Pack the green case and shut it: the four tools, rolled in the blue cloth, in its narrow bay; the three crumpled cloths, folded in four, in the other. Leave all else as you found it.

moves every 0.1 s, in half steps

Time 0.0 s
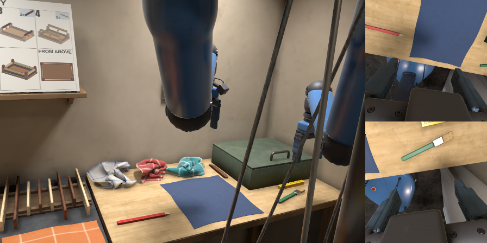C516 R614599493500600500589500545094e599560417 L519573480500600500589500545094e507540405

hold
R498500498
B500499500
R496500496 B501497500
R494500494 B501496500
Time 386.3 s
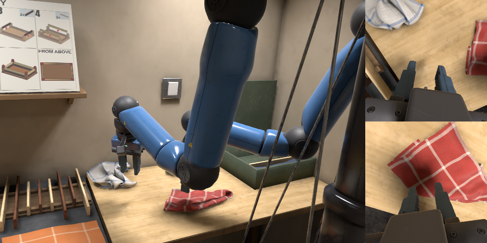C516 R514624478499600503548498588030e592572456 L465614482503597524597503474036e515576410

R549490524498486506500 L516506513498532506500
R549492524499486504500 L518506514500532506500
R549494524499486504500 L518508514500532506500
R549498524497484503500 L521508513499532504500
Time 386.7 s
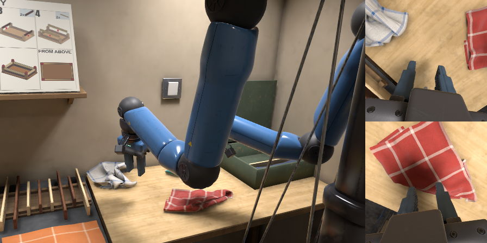C516 R525623483494600501538501592033e602575455 L469615485505598521587507451036e515576412

R549502524497484503500 L521508513497532503500
R549504524499482502500 L524508516497532503500
R551506525499480502500 L526510517499532504500
R551508523499480502500 L527512517499532502500
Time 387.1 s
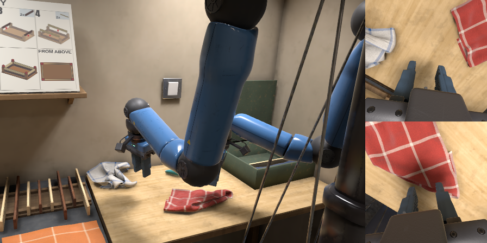C516 R536623489492600498524504597033e611577453 L474617488507598518572508431036e515576414

R549510522499480502500 L530512516499532502500
R546512520497482501500 L532512517499532504500
R544514520497484501500 L531512519497532503500
R536514517499486502500 L533512520497532503500
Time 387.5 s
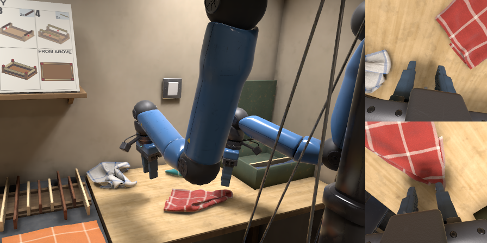C516 R547626494491599495510506599033e617578451 L481620492509599514552507415036e515576416

R527512513499488502500 L535514520499532504500
R514504508 L537514521499532502500
R506500502 L539514522499532502500
L539516522499532504500
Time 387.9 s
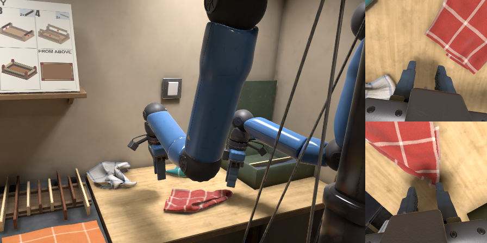C516 R550627495490599494505506600033e619578450 L489624497510599510528507404036e516575419

L540516523497532503500
L542516523497532503500
L542516523499530502500
L535514520499526502500
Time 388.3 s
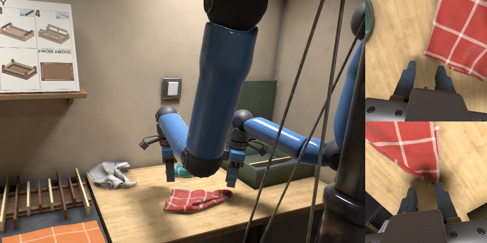C516 R550627495490599494505506600033e619578450 L498628502509599506504505400036e518574423

L526510515499518502500
L515504506500510500500
hold
hold
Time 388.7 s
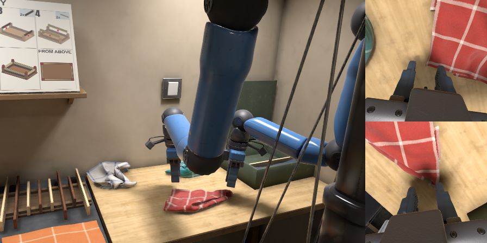C516 R550627495490599494505506600033e619578450 L502629504509599505495505400036e518574425

L498500499
L500502500
L503508497499500504500
L505516493498500506497
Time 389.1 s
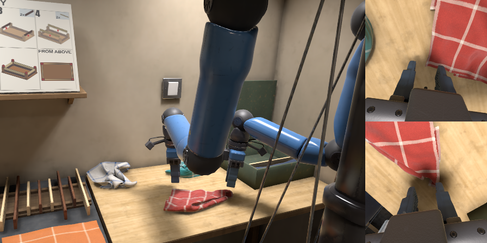C516 R550627495490599494505506600033e619578450 L502630504508600504495505400036e518574424

L506524491495500507500
L506530490494500509500
L503532493494500510500
L500532494494500509500
